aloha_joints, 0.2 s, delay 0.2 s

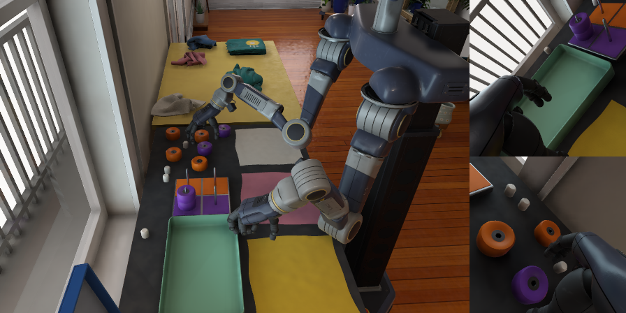R joints -44 44 75 98 -15 -82 -50, 531 -216 63, 0 0 -100, 98 20 0, 76, tips 15 1 124, 24 92 125, 6 93 125, -10 40 65, -21 39 60. L joints 42 25 -2 116 37 -115 -37, 398 339 153, 0 0 -100, -94 35 0, 75, tips 14 -2 124, 24 -91 126, 6 -92 125, -10 -40 66, -21 -39 60. Torso joints 555. Base. Camera 484 958 848, -5 -80 -60, -100 6 0
[0.741, 0.432, -0.039, 2.030, 0.641, -2.009, -0.642, 0.78, 0.014, -0.002, 0.124, 0.024, -0.091, 0.126, 0.006, -0.092, 0.125, -0.010, -0.040, 0.066, -0.021, -0.039, 0.060, -0.760, 0.763, 1.311, 1.704, -0.266, -1.429, -0.879, 0.79, 0.015, 0.001, 0.124, 0.024, 0.092, 0.125, 0.006, 0.093, 0.125, -0.010, 0.040, 0.065, -0.021, 0.039, 0.060, 0.555, 0.000, 0.000, 0.000]

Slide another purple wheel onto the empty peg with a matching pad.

[0.740, 0.432, -0.039, 2.030, 0.641, -2.009, -0.642, 0.77, 0.014, -0.002, 0.124, 0.024, -0.092, 0.125, 0.006, -0.092, 0.125, -0.010, -0.040, 0.066, -0.021, -0.039, 0.059, -0.772, 0.731, 1.332, 1.676, -0.236, -1.384, -0.876, 0.80, 0.015, 0.001, 0.124, 0.024, 0.092, 0.125, 0.006, 0.093, 0.125, -0.010, 0.040, 0.066, -0.021, 0.039, 0.059, 0.555, 0.000, 0.000, 0.000]
